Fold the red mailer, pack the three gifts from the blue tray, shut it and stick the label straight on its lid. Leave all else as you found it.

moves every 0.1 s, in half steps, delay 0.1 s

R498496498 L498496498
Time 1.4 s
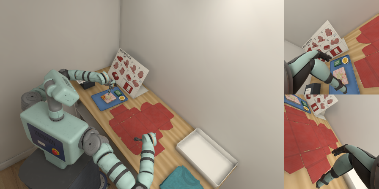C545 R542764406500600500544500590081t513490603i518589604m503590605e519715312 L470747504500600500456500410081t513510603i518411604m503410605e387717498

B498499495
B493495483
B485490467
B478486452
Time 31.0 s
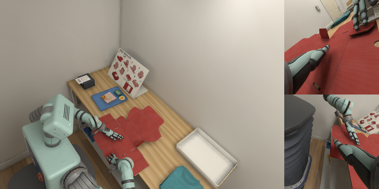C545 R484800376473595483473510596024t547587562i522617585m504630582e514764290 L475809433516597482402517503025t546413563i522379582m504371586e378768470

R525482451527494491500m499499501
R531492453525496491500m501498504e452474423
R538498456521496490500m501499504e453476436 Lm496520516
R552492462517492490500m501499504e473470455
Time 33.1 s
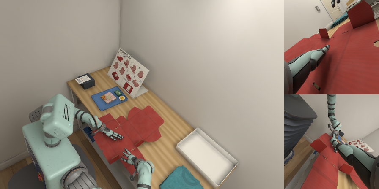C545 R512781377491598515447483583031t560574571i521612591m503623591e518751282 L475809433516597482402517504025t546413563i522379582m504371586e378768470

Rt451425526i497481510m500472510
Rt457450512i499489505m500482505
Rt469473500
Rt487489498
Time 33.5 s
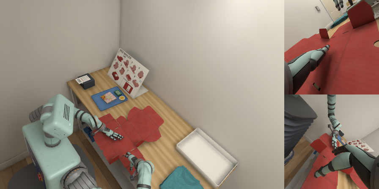C545 R513781377491598515447483583081t522497605i518590604m503592605e518751282 L476809433516597482402517504024t546413563i522379582m504371586e378768470

Rt493495498
Rt497497499
Rt499502501i500497501m500499500 Lm497519515
R495496513498500498500t500508501i500489501m500493500
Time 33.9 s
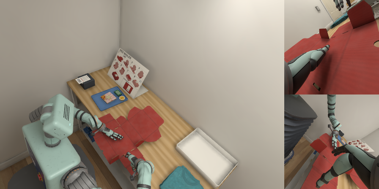C545 R512781377491598515447483583081t513490603i518589604m503590605e518751282 L476809433516597482402517504024t546413563i522379582m504371586e378768470

R491496529t500513501i500486501m500488500
R484492556496496496500t500512500i500493500m500489499
R476490583493494495500t499504500i500495500m500494500 Lm497519516
R472490599491494493500t499503500m500495500e538516617
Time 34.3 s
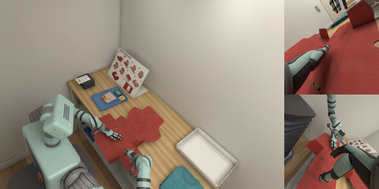C545 R510780386492599511445486583062t513503605i518577605m504578605e521752289 L476809433516597482401517503024t546413563i522379582m504371586e378768470

R469492606491494493500t500504500i500495500m500498500e529514626
R466508598491496493500t500501500i500499500m500499500e516516619
R462532584491496493500t500501500m500499500 Lm496519516
R466554564493496495500m500498500
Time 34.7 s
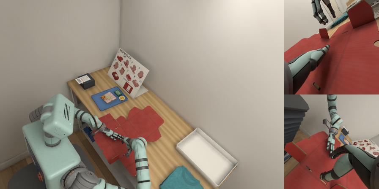C545 R503781407497600503442495581057t513505605i518573605m504576605e528754315 L475809433516597482402517504025t546413563i522379582m504371585e378768470

R474570541495496494500
R484570522498498496500m500499500
R493558509
R496540500 L496506498m496520517
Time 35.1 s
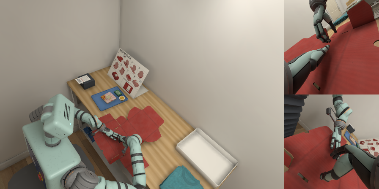C545 R499796415500600500440500580057t513505605i518574605m504574605e524762327 L475809433516597482401517504025t546413563i522379582m504371585e378768470

R498524498 L498498498
R500514500 L498490498
R500512498 L496482498m497517514
L480476500501502506500m498514511
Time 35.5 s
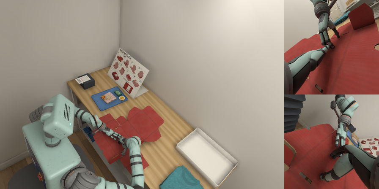C545 R498800415500600500440500580057t513504604i518574605m504574605e522765327 L475806432514597482401515504022t546413563i522379582m501377592e379767471

L460472506500506502500m499509507
L435474515502512500500m500504502
Rm499501501 L414480523504516498500m502490492
L405492534503516494500m503485487
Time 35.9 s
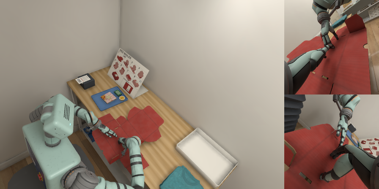C545 R498800415500600500440500580057t513504604i518574605m504573605e522765327 L465801435514598483402516510016t546413563i522379582m500388600e371761475

Rm499502501 L402504546503518494500m503486488
R502512498 L403512554503518494500
L407516556502518496500m501496496
Ri500501500 L419514553502516496500e468398505
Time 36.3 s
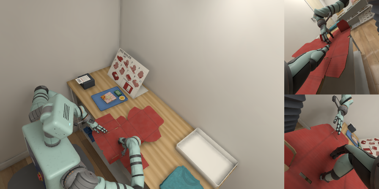C545 R498800415500600500440500580057t513504604i518574605m503573605e522765326 L443803445517597483405521523024t546412563i522379582m503372587e351741478

Rm499503502 L434512547504510496500e467440491
Ri500502501 L444512540504508498500e455486476
Rt500502500 L444514538504512496500e442514464
L434524543503516494500e443530458
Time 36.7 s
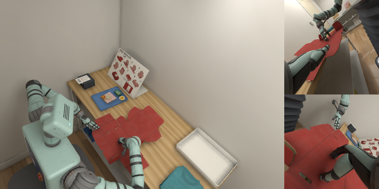C545 R498800415500600501440499580058t513504604i518575606m504573605e522765326 L429806455518597484408523532025t546412562i522379582m504371586e342727476

Ri500501500 L440536540503516492500
Rm499504501 L464552520503516492500
L497554494505516493500
Ri500501499 L527538469506516495500
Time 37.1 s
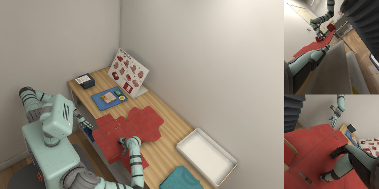C545 R498800415500600501440499580057t513504604i518574606m503573605e522765326 L419815461523596483414528543025t546412562i522379582m504371586e333736467

L542510457504514498500
L536478464502512502500
Ri500499500 L524454475501508506500
Rm499505501 L515440486499504510500
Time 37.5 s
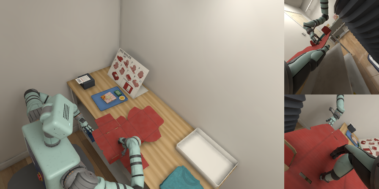C545 R498800415500600501440499580058t513504604i518575605m504573605e522765326 L426815454522596484419527552025t546412563i522379582m504371586e338743469

Rt500503501m499505502 L511434489497504512500m500501500e523436530
R502512498498500500500 L516436484497504514500i500499499e527444527
Rm499506502 L522442476498504518500m500499498
L528450463498504520500i500499498m500499499
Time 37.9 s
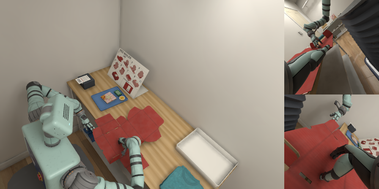C545 R498800415500600501439500580057t513504605i518574605m504573605e522765326 L429802450511598482418519554024t546412562i522380582m504372587e342730475

Rt500503500 L533462454496502523500i501498497m500500501
L535478448495500527500i500500499
Rm499506501 L531490455497498524500m501498498
Rm499507501 L517496474i500501501m501499498
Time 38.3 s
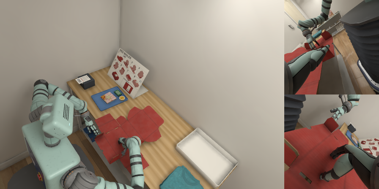C545 R498800415500600501439499580057t513504605i518574605m504574605e522765326 L435796441493598480417505555024t546412562i523379581m503373588e353729481

Lm501498498
Lm500498498
Rm498506501 L500498500500500500500
Lm500501500
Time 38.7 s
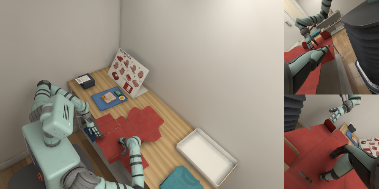C545 R498800415500600501439500580057t513505605i518574605m504574605e522764326 L436796439490598480416503555025t546412562i522380581m504370585e357731482

Rm498507501 Lm500502502
Lm500502502
Rt500502499 Lm500498496
L502500500m500496494
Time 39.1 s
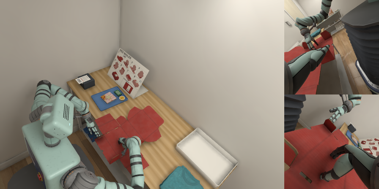C545 R498800415500600500439500580057t513505605i518574605m503574605e522764326 L437796439490598480416503555023t546412562i523380581m504374590e357731482

Lm500496493
Lm500496493
Lm500497494
Rt500502501m498507502 Lm500497494
L502500498500500502500m500497494
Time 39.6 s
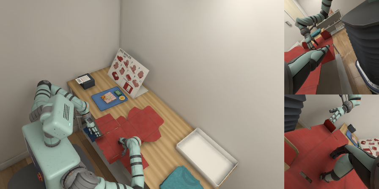C545 R498800415500600501439499579057t513505604i518574605m503574605e522765326 L437796439490598480416503555024t546412562i523380581m504372587e357732482

L513508487499498512500m500497494
L527518471498496524500m500498494
L529520471499494526500m499501497
L522520482500494520500m499499495
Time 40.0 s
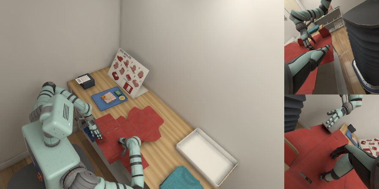C545 R498800415500600501439499579057t513504604i518574605m503574605e522765326 L440799435479595479415493553025t546412562i523380581m504370584e364736483

L513514491501496512500m499495491
Rm499508501 L506506495501498506500m499497496
L500500500500500502500m499500500
L496494502500502498500m499501503
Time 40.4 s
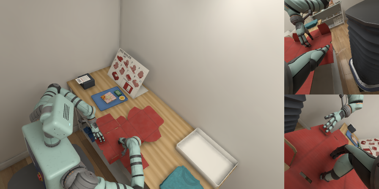C545 R498800415500600501439499579057t513505605i518574605m503574605e522765326 L442801433472594478415487551026t546412562i523380581m504367577e371739484

L487484509501504488500m499502504
L478474520502504480500m499502504
L467476532501506474500m499502504
Rt499501500 L462482538501506472500m500502504
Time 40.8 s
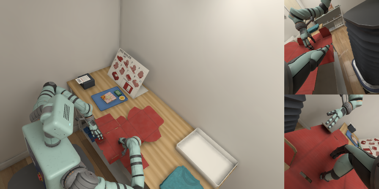C545 R498800415500600501439499580057t513505605i518574605m504574605e522765326 L439798436482596480415496553025t546412562i523380581m503369581e365736484

L464496540501504472500m500502504
L468514538499502474500m501502503
L471538529495502474500
L474562521493502473500
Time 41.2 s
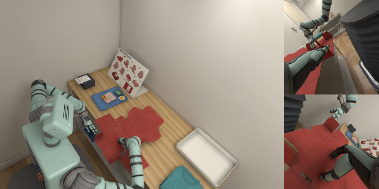C545 R498800415500600501439499580057t513505604i518574605m504574605e522765326 L432799444502598479418514555024t546412562i523380581m503371585e349729479

L483584510491502467500
L495594494488502463500
L517584474486502463500
Rt499501500 L537564454486502463500
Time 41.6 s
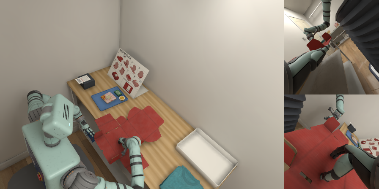C545 R498800415500600501440499580057t513505604i518574605m504574605e522765326 L430817444526592470425539554024t546412562i523380581m504371585e341746470

L543530449489502469500
Rm498508502 L539496454494502479500
L527470471501502490500e506502503
L513450491506502501500
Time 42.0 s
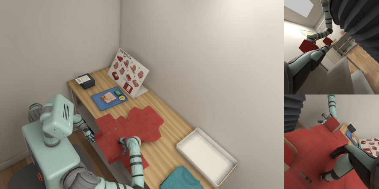C545 R498800415500600501439499580057t513505604i518574605m503574605e522765326 L439822434544582463436557551024t546412562i523380581m504372586e343766458

L507440505509504511500
L508436515514506517500
L514436523518506518500m500496496
Rm499509501 L521438526518506520500m500495495
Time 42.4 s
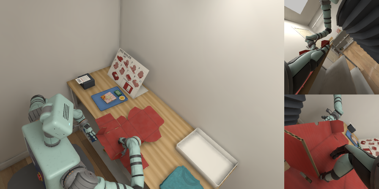C545 R498800415500600501440499580057t513505604i518574605m503574605e522765326 L441810436535589470432546558022t546412562i523380581m504375589e345755468

L527446529516508520500m499495495
Rt499500500m500508501 L529454531516508520500
L527466525514506517500
Rt499499500m501508501 L522478520511504511500m498499499
